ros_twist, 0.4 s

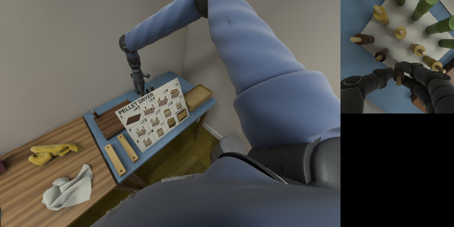R 849 -42 867, 0 0 -100, -89 46 0, 8, tips 0 -17 176, 15 12 177, -15 16 177. Base. Camera 129 -28 1482, 57 -20 -80, -33 -94 0

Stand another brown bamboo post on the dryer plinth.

twist: {linear: {x: -0.113, y: 0.126, z: 0.099}, angular: {x: -0.01, y: 0.00, z: 0.00}}
gripper: {position: 0.000}
thumb: {thumb_x: 0.000, thumb_y: 0.007, thumb_z: -0.006}
index: {index_x: 0.000, index_y: -0.005, index_z: -0.004}
middle: {middle_x: 0.000, middle_y: -0.007, middle_z: -0.002}
cmd_vel: {linear: {x: 0.000, y: 0.000}, angular: {z: 0.000}}
